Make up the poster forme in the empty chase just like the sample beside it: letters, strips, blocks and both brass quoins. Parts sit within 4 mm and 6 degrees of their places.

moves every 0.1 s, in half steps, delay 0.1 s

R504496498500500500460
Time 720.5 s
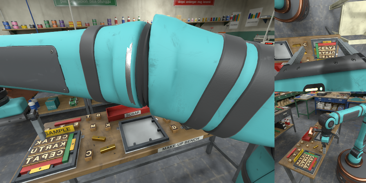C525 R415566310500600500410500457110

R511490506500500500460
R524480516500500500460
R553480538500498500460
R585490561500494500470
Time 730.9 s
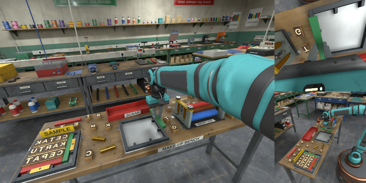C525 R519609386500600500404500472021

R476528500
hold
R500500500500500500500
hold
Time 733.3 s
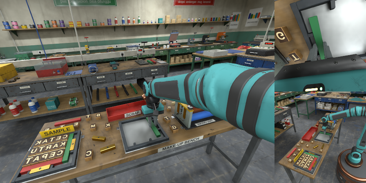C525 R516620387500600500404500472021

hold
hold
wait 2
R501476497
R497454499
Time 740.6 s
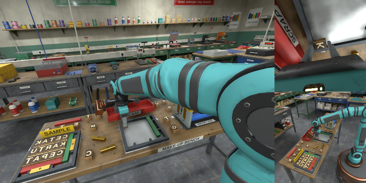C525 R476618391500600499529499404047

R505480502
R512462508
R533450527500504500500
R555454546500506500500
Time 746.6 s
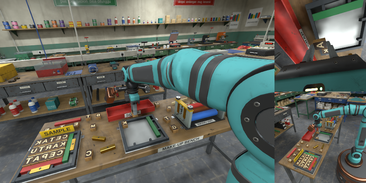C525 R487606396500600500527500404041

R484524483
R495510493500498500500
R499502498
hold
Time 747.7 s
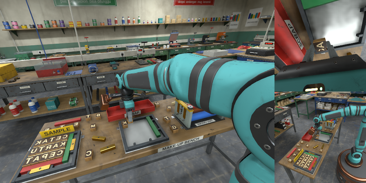C525 R484610393500600500529500404041

hold
R501512497
R501528497
R499536498
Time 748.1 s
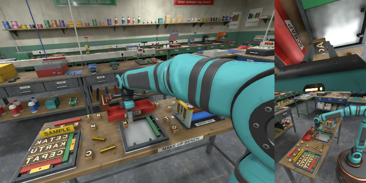C525 R484613393500600500529500404041

R497532499
R496518500
R496508502
R498500501
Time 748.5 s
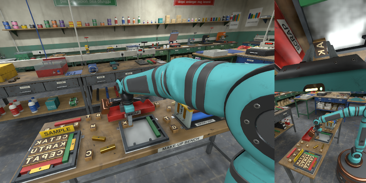C525 R483617393500600500529499404041

hold
hold
hold
R502498499500500500510
R502498499500500500506
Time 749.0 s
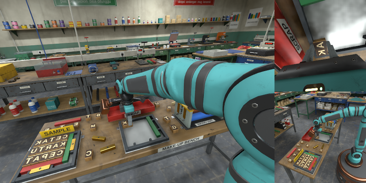C525 R483618393500600500529499404047

hold
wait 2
R499498498
hold
hold
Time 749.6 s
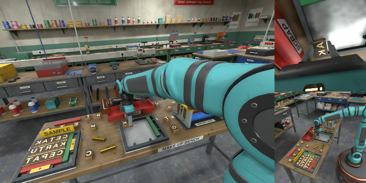C525 R483618393500600499529499404047

hold
R496476502
R487458510
R458446529
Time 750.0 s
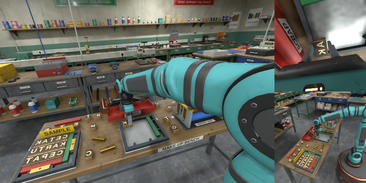C525 R482614394500600499529499404047

R426452552
R393462566500498500500
R373468568500498500505
R359478561
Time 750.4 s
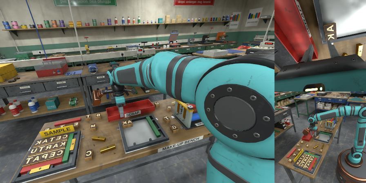C525 R465607405500600499529499404052

R350486552501498502500
R347500538501496502500
R346510527
R351520514
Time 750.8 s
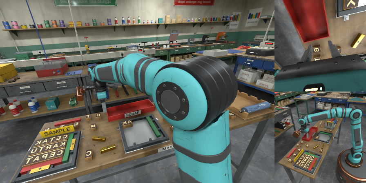C525 R437606413500600499531499405052

R362528503501498502500
R394532496
R430530495
R468518496
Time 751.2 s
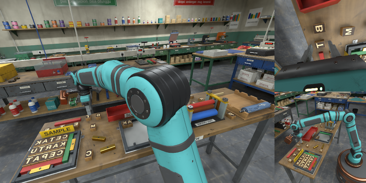C525 R416612413500600500532500405052

hold
hold
hold
hold
R502516499
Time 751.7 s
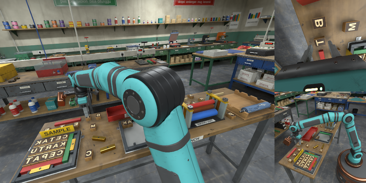C525 R414613413500600500532500405052

R500530500
R500534500
R502522499
R504508498
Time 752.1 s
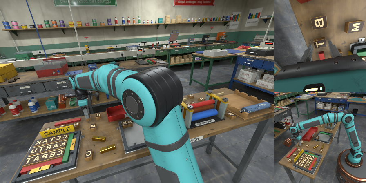C525 R414618413500600500532500405052

hold
hold
R502496499500500500483
hold
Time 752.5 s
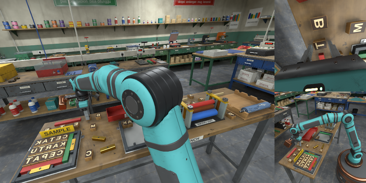C525 R414619413500600500532500405050

hold
hold
R502498499500500500492
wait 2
R504472498
R506448498
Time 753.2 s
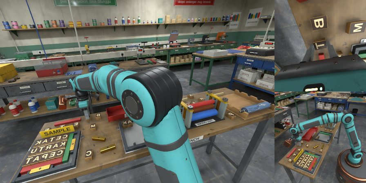C525 R414619413500600499532499405041

R524428494
R547432488
R587442480
R623450471
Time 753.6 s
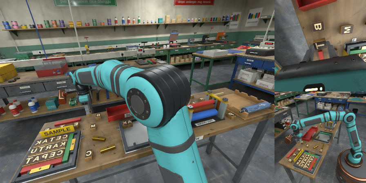C525 R421607411500600500532500405041

R648462464500502500500
R656470463
R658482462499504498500
R658492462
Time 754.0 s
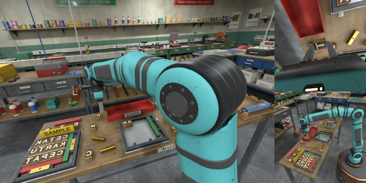C525 R449601405499600500531500405041

R658504462499504498500
R655514461
R650524463
R636532467
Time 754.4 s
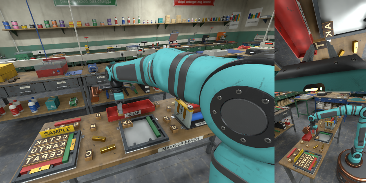C525 R477603398499600499529500404041

R601538476
R563538484
R527526493
hold
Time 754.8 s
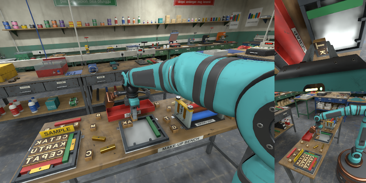C525 R491610395500600499529499404041

hold
hold
R501514497
R501528497
R500536500
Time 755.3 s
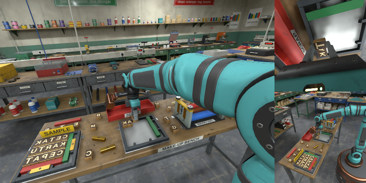C525 R491612395500600499529499404041

R498532501
R496520502
R496510500
hold
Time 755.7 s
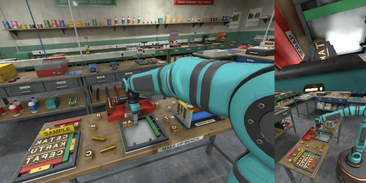C525 R490617395500600499529499404041

hold
hold
R500498500500502500510
R500498500500502500506
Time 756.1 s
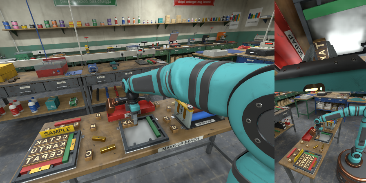C525 R490618395500600499529499404051

hold
hold
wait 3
R496478500
R486460502
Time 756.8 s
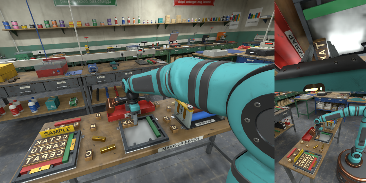C525 R490618396500600499528499404047

R459450511
R429454518
R396460526
R374462526501500502505
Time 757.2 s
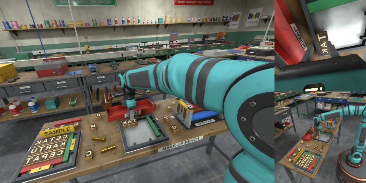C525 R481609398500600499528499404047

R360468524
R355474517
R354482511500500500500
R353490503
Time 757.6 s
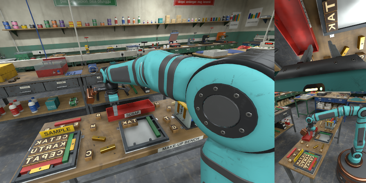C525 R456604402500600500528500404052

R354498496
R355504487
R356512480
R358518474
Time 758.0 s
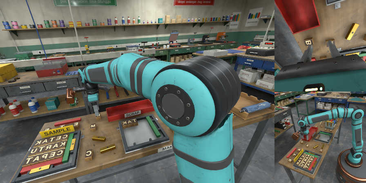C525 R429604401501600500528499404052

R372526471
R391530469
R426532475
R459534485
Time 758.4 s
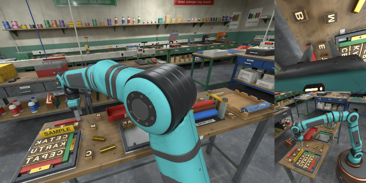C525 R406609396501600500528499404052

R484522494
hold
hold
hold
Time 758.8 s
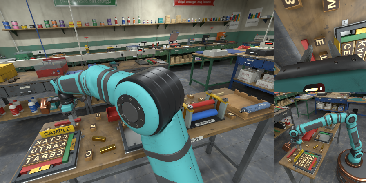C525 R402613395500600500528499404052

hold
hold
R504496500
hold
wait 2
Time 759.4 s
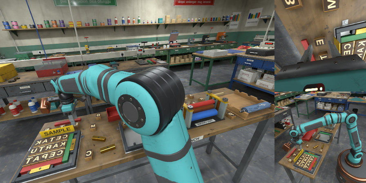C525 R402613395500600500528500404052

R504514498
R504530500
R504534500500502500500
R503522501
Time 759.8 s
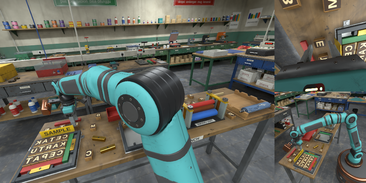C525 R403618395500600499528499404052

R502508499
hold
hold
R502496499500500500483
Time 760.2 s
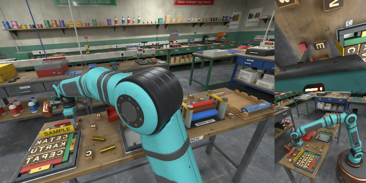C525 R403619395500600500527500404052

hold
hold
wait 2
R502498499501500502492
hold
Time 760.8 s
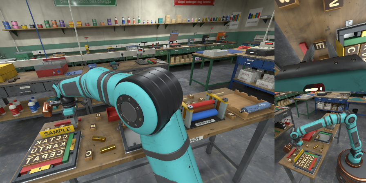C525 R402619395500600500527500404041

hold
hold
R504474498
R507450497
R523420492500500500500
